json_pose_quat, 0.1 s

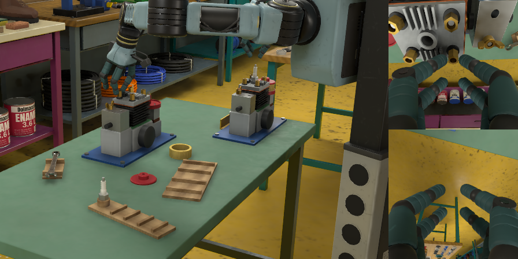R 548 -247 220, 16 -25 -96, 84 54 0, 19, tips 19 -18 131, 19 17 131, -19 17 131, -19 -17 131. L 554 368 188, 28 8 -96, -27 96 0, 14, tips 19 15 131, 19 -15 131, -19 -15 131, -19 15 131. Base. Camera -837 1414 648, 67 -67 -32, -69 -72 3
{"right": {"position": [0.548, -0.247, 0.220], "rotation": [0.131, 0.475, 0.867, -0.073], "gripper": 0.019, "thumb": [0.019, -0.018, 0.131], "index": [0.019, 0.017, 0.131], "middle": [-0.019, 0.017, 0.131], "ring": [-0.019, -0.017, 0.131]}, "left": {"position": [0.554, 0.368, 0.188], "rotation": [0.147, -0.132, 0.980, 0.021], "gripper": 0.014, "thumb": [0.019, 0.015, 0.131], "index": [0.019, -0.015, 0.131], "middle": [-0.019, -0.015, 0.131], "ring": [-0.019, 0.015, 0.131]}, "base": [0.000, 0.000, 0.000]}

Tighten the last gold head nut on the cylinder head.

{"right": {"position": [0.548, -0.246, 0.220], "gripper": 0.018}, "left": {"position": [0.554, 0.368, 0.187], "rotation": [0.146, -0.124, 0.981, 0.020], "gripper": 0.007, "thumb": [0.018, 0.012, 0.131], "index": [0.019, -0.012, 0.131], "middle": [-0.019, -0.012, 0.131], "ring": [-0.019, 0.012, 0.131]}}
